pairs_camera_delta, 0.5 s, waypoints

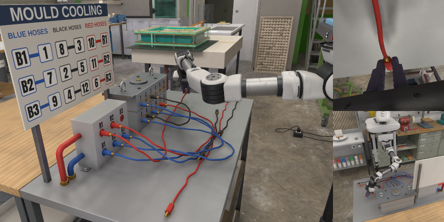R 104 -106 1370, 13 62 78, -97 -7 22, 15. Base. Camera 489, -2 -92 -38

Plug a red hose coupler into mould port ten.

position x=-3 y=-54 z=-61 rotation rx=-0.4 ry=-20.2 rz=-8.1 grip=-14 | base forward=+0 left=+0 turn_left=+0.0
